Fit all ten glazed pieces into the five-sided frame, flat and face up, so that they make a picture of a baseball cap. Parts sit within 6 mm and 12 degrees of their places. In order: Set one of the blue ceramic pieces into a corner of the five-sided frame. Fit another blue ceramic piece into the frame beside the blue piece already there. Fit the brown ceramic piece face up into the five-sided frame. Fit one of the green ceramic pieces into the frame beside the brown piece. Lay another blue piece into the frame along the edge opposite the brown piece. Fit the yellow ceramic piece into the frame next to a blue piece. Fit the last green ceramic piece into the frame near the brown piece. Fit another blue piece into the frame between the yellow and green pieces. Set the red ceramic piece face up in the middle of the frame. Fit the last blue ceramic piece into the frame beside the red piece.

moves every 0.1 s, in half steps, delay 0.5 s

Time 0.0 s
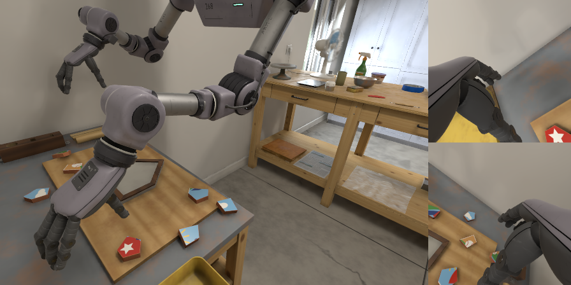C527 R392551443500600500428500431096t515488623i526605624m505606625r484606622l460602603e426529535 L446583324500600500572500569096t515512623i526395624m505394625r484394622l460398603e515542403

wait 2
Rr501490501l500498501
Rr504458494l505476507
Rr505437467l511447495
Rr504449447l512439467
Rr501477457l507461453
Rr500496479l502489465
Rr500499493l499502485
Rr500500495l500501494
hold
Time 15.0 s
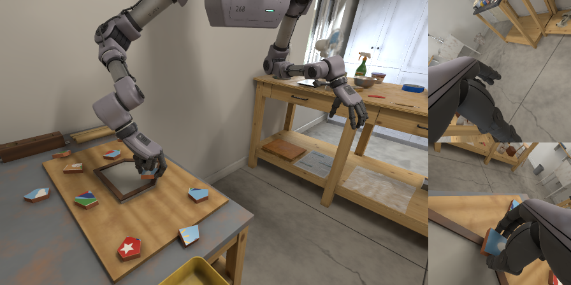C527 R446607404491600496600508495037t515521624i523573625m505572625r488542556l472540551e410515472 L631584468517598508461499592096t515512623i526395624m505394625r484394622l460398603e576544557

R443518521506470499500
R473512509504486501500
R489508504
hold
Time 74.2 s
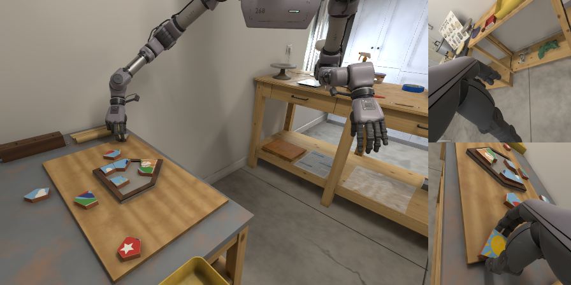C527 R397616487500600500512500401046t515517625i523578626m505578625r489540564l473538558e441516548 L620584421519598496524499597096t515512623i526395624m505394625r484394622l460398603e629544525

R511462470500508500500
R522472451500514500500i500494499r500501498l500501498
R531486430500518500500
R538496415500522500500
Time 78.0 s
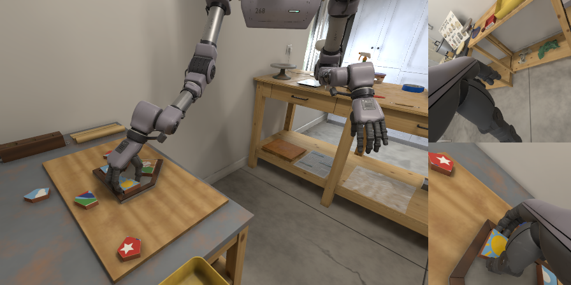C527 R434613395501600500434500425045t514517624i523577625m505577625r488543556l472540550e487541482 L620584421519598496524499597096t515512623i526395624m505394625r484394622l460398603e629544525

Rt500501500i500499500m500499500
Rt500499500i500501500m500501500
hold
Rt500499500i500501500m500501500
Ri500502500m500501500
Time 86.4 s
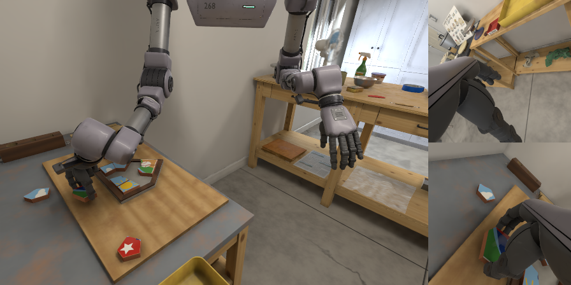C527 R408608383500600500418500558060t515509624i524583625m505584625r488541559l473538554e452546444 L585584397519598500507499600096t515512623i526395624m505394625r484394622l460398603e576544502

R526500554499416502500
R527502553498418499500
R526502554498416499500
R525502556500416500500
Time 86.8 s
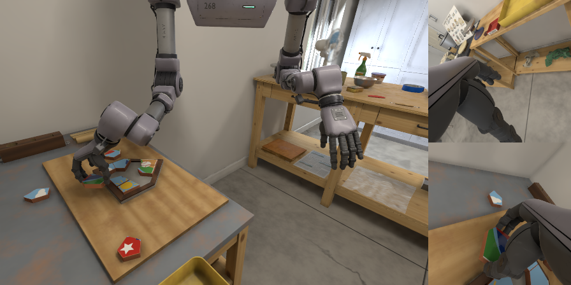C527 R413606393500600500401500511060t515509624i524584625m505584625r488542556l473539552e457552465 L585584397519598500507499600096t515512623i526395624m505394625r484394622l460398603e576544502

R524500553500418500500
R526500554500416497500
R526504554500416497500
R526506554500416497500
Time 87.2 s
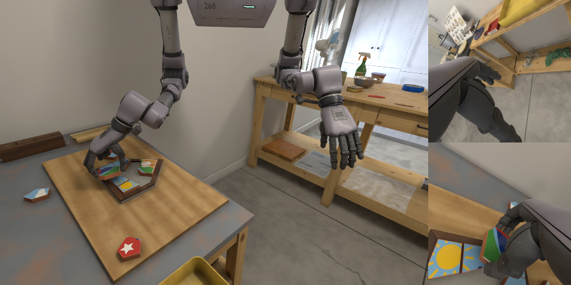C527 R418606405500600500413500450060t514509625i524583625m505584625r488543556l472540551e460551493 L585584397519598500507499600096t515512623i526395624m505394625r484394622l460398603e576544502

R522512546500428497500
R518516538500442497500
R510516523500464497500
R504514511501482498500
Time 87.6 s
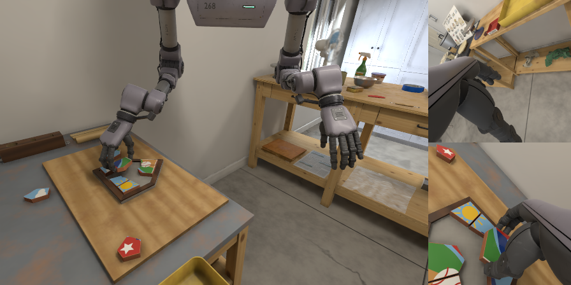C527 R425606418499600500466500406060t514509625i524583625m505584625r488543556l472540551e449541518 L585584397519598500507499600096t515512623i526395624m505394625r484394622l460398603e576544502

hold
hold
hold
Rt502512499
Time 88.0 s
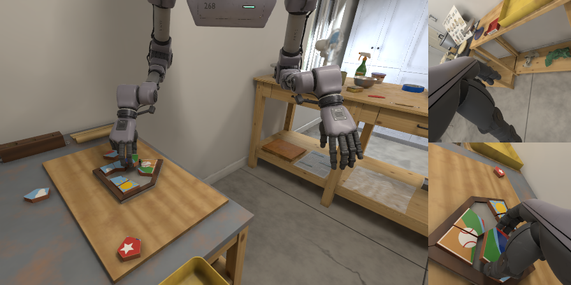C527 R429608425499600500506500400060t514509625i524583625m505584625r488543556l472540551e439535525 L585584397519598500507499600096t515512623i526395624m505394625r484394622l460398603e576544502

hold
R503502500
R503506500
R501508498
R498508499
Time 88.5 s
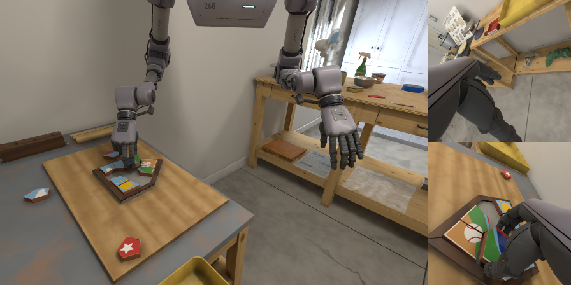C527 R429609426500600500510500401060t514509625i524583625m505584625r488543556l472540551e437534525 L585584397519598500507499600096t515512623i526395624m505394625r484394622l460398603e576544502

R499508502
R500508503
R500508500
R501508498
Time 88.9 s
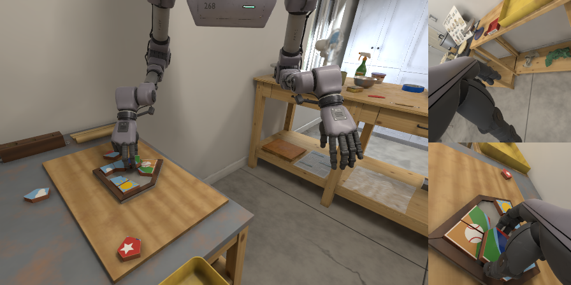C527 R429610426500600500510500401060t515509624i524584625m505584625r488543556l472540551e438535525 L585584397519598500507499600096t515512623i526395624m505394625r484394622l460398603e576544502

R500508500
hold
R500500500500502500500
R502500501
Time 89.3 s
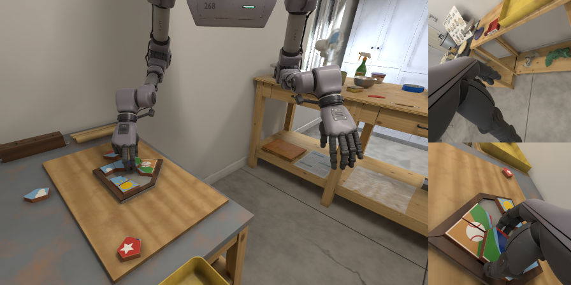C527 R429612426500600500510500401060t515509624i524584625m505584625r488543556l472540551e438535525 L585584397519598500507499600096t515512623i526395624m505394625r484394622l460398603e576544502

R502500501
hold
hold
Rt500506500i500497500m500497500
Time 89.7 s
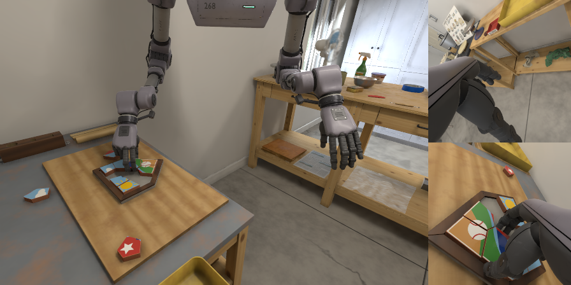C527 R429613426500600500510500401060t515509624i524584625m505584625r488543556l472540551e439536524 L585584397519598500507499600096t515512623i526395624m505394625r484394622l460398603e576544502

Rt500501500i500500501m500499500
Rt500499500i500501500m500501500
hold
Rt500499500i500501500m500501500
Rt500499500i500501500m500501500
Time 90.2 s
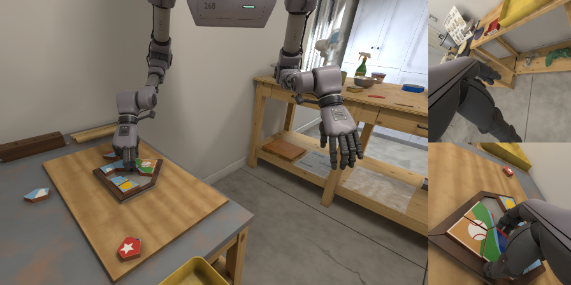C527 R429613426500600500509500400060t515509624i524584625m505584625r488543556l472540551e439536524 L585584397519598500507499600096t515512623i526395624m505394625r484394622l460398603e576544502

Rt500498500i500502500m500502500
hold
R500496500t500499500r500499502l500499502
R500488500r500499505l500499504
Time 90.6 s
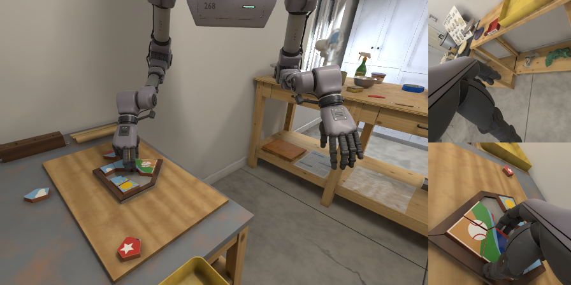C527 R429613426500600500509500400063t515507624i524585625m505585625r488543556l472540551e439536524 L585584397519598500507499600096t515512623i526395624m505394625r484394622l460398603e576544502

R499478502500498500500r500499505l500499504
R496468502500496500500t500501500r500499505l500499505
R488470506500486500500r500499505l500499504
R474480513500468500500r500499505l500499503
R461490523500450500500
R450496527500438500500l500500501
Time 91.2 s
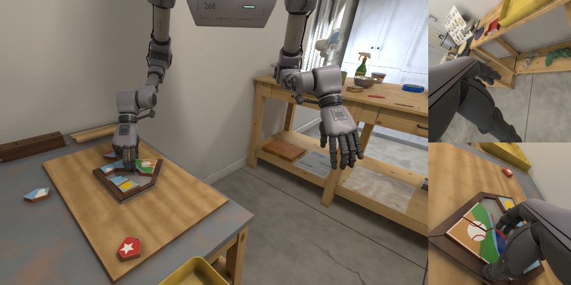C527 R429611426500600500510500400067t515505624i524587625m505587625r488542559l473539554e438535525 L585584397519598500507499600096t515512623i526395624m505394625r484394622l460398603e576544502

R449498528500434500500
R450500527501438498500
R452502528501440498500
R452500525501440498500
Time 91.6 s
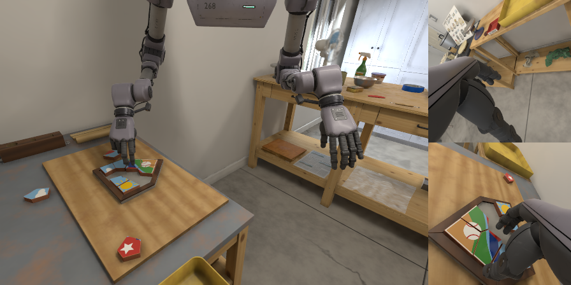C527 R427607428500600500521500402066t515506624i524587625m505587625r489540564l473538558e427530526 L586584397519598500507499600096t515512623i526395624m505394625r484394622l460398603e576544502

R452500525501438498500
R449498526500436500500
R450500527500436500500
R454502525501442498500
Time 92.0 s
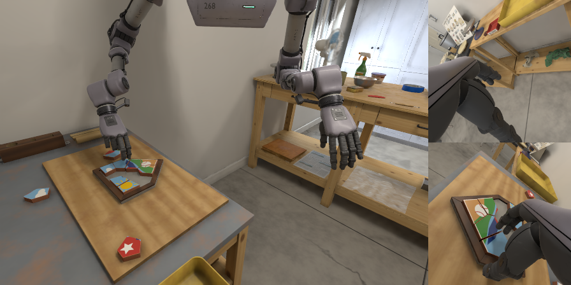C527 R416606434499600500563500422066t515506624i524587625m505587625r489540566l473538559e398513519 L585584397519598500507499600096t515512623i526395624m505394625r484394622l460398603e576544502

R469504519501458498500
R484506510501476498500
R492504504
R499502502502498501500
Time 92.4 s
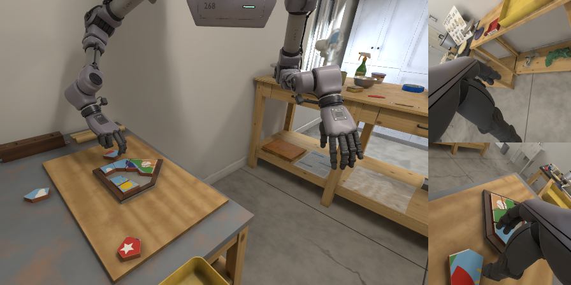C527 R404606440499600500593501464066t515506624i524587625m505587625r489540566l473538559e383503505 L585584397519598500507499600096t515512623i526395624m505394625r484394622l460398603e576544502

hold
hold
hold
R504508508
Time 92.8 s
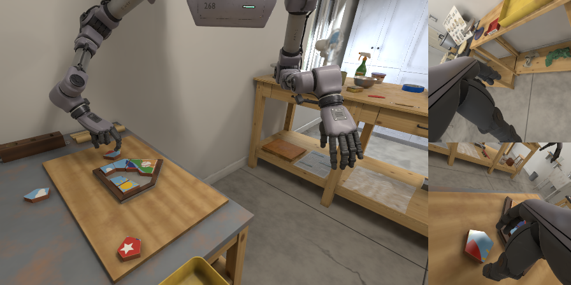C527 R399607444500600500599500489066t515506624i524587625m505587625r489540566l473538559e384505503 L585584397519598500507499600096t515512623i526395624m505394625r484394622l460398603e576544502

R508516519
R510524523
R508528522
R506528512
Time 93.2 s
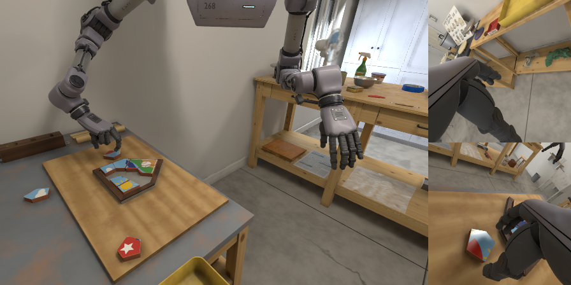C527 R399607444500600500599500490066t515506624i524587625m505587625r489540566l473538559e384506503 L585584397519598500507499600096t515512623i526395624m505394625r484394622l460398603e576544502

R502526504
R500522500
R500514500
R500506500
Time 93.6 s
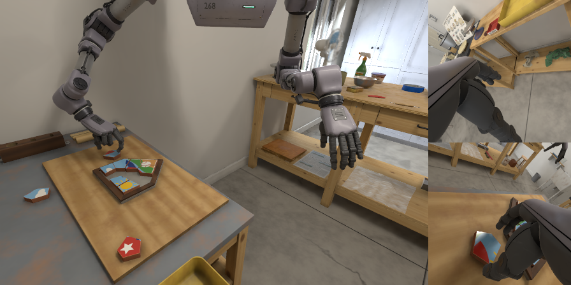C527 R400610447500600500599500490066t515506624i524587625m505587625r489540566l473538559e386508505 L585584398519598500507499600096t515512623i526395624m505394625r484394622l460398603e576544502

hold
hold
Rt500502500i500498500m500498500
Rt500505500i500495500m500495500
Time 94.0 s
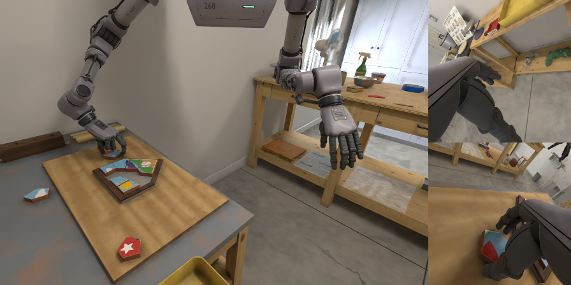C527 R401616449500600500599500490066t515506624i524587625m505587625r489540566l473538559e391514506 L585584397519598500507499600096t515512623i526395624m505394625r484394622l460398603e576544502

Rt500508500i499492500m500492500
Rt500510500i499490500m500490500
Rt500511500i499489500m500489500
Rt500501500i500499500m500500499
Rt501506499i500500499m500500499r500500498l500500498
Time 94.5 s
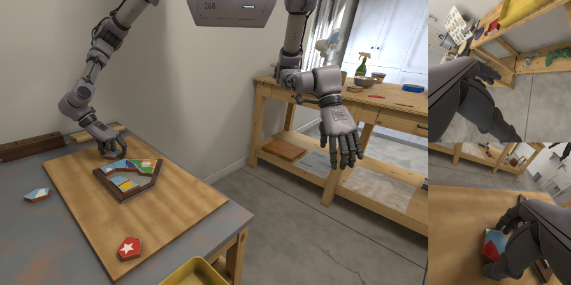C527 R401616449500600500599500490062t515508624i524585625m505585625r489540566l473538559e392515506 L585584397519598500507499600096t515512623i526395624m505394625r484394622l460398603e576544502

Rt501512498i500498499m500499498r500500497
Rt501511499m500497500l500500497
R500490500t501511499i499492500m500493499r500500497
R500478500t501510499r500500497l500500498
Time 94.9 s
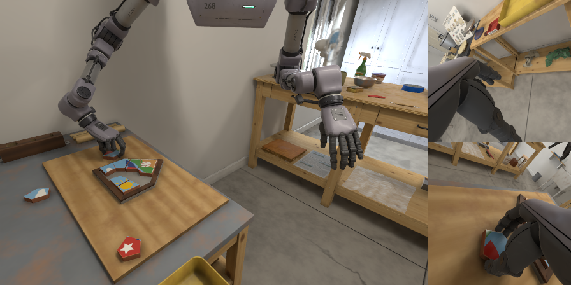C527 R401616449500600500599500490050t514513625i523577626m505577626r489540566l473538559e392515506 L585584397519598500507499600096t515512623i526395624m505394625r484394622l460398603e576544502

R501466498500502500500m500492499l500500498
R512458494500508500500t501511499m500494499r500500497l500500498
R541462487500526500500
R572472478500544500500r500501497l500501498
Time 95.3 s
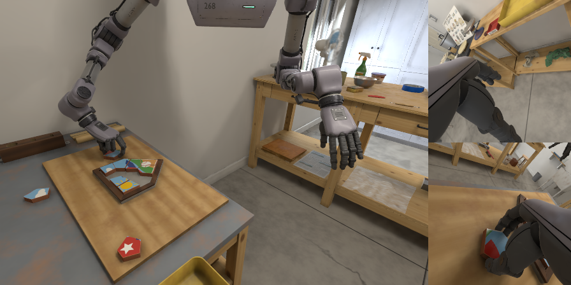C527 R401616449500600500599500490049t515516624i523579625m505579625r489540563l473538556e391514506 L585584397519598500507499600096t515512623i526395624m505394625r484394622l460398603e576544502

R594486473498558499500
R603496467498566499500
R606502464498568499500r500501498l500501498
R604504463498568499500
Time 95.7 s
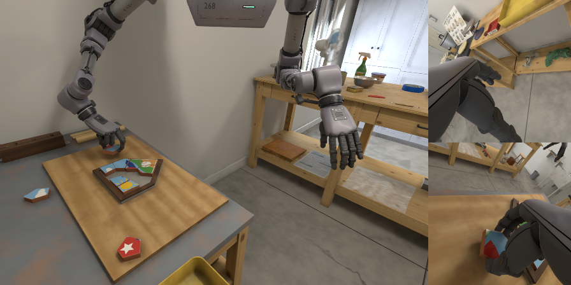C527 R405608447499600500598501481049t515514624i523578626m505578625r489540559l473538554e385504507 L585584397519598500507499600096t515512623i526395624m505394625r484394622l460398603e576544502

R577504472499552502500
R552502480499536502500
R526502490500518500500
hold
